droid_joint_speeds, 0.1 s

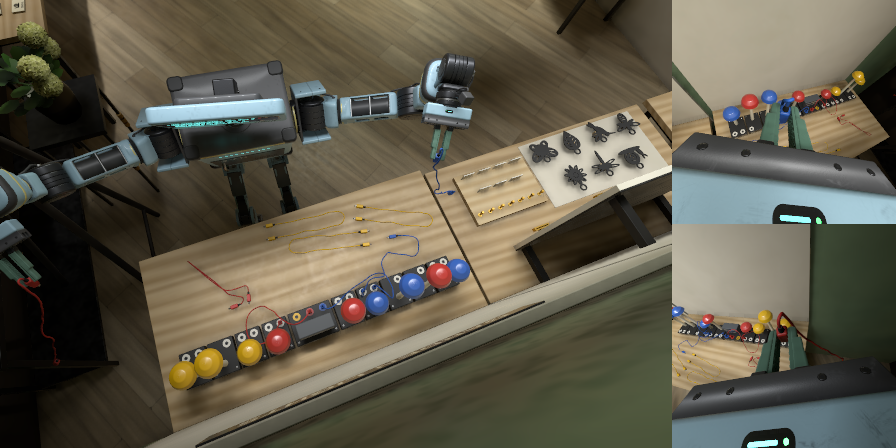R joints 144 63 -57 69 97 -93 -12, 532 -484 1386, 76 36 -54, 43 -90 0, 13. L joints 150 74 -57 82 102 -98 -5, 438 496 1392, 78 -34 -53, -40 -92 -1, 13. Torso joints 411. Base. Camera 848 85 2208, -33 13 -94, 24 97 5

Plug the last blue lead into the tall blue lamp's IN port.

[0.00, 0.00, 0.00, 0.00, 0.00, 0.00, 0.00, 1.00, 0.00, 0.00, 0.00, 0.00, 0.00, 0.00, 0.00, 1.00, 0.000, 0.000, 0.000, 0.00]
